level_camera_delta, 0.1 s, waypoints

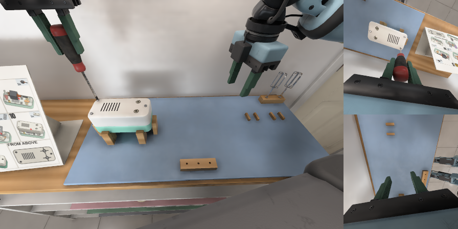R 185 220 307, 0 100 0, 26 -1 -97, 52. L -234 123 316, -1 100 1, -99 -1 -13, 31. Base. Head -15 48. Camera 428, 0 74 67, 100 0 0

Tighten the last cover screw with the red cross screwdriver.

R500500500500500501500 L500501501500518500487 B500500500 E502500
